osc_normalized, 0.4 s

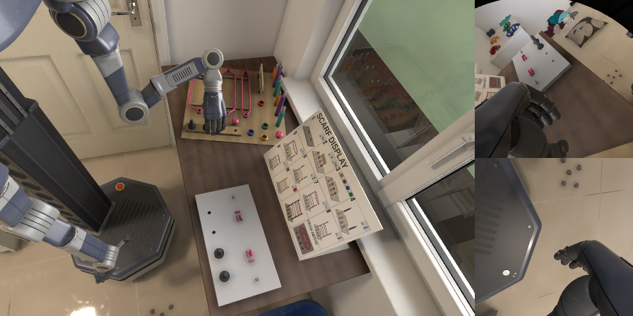R 66 -224 464, -81 12 -58, 50 -38 -78, 96, tips 15 -12 123, 21 106 124, 4 106 125, -13 107 122, -28 104 102. L 385 264 870, 1 -1 -100, -35 94 -1, 29, tips 15 -25 124, 21 -69 125, 4 -69 125, -13 -69 122, -28 -71 109. Base. Camera 524 -324 1656, -1 53 -85, 97 21 12

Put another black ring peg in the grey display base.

[0.000, 0.000, 0.000, 0.000, 0.000, 0.000, -1.00, 0.000, 0.000, 0.000, 0.000, 0.000, 0.000, 0.000, 0.000, 0.000, 0.000, 0.000, 0.000, 0.000, 0.000, 0.000, -0.088, 0.233, -0.015, -0.002, 0.001, -0.040, 0.39, 0.000, 0.000, 0.000, 0.000, 0.000, 0.000, 0.000, 0.000, 0.000, 0.000, 0.000, 0.000, 0.000, 0.000, 0.000, 0.000, 0.000, 0.000]
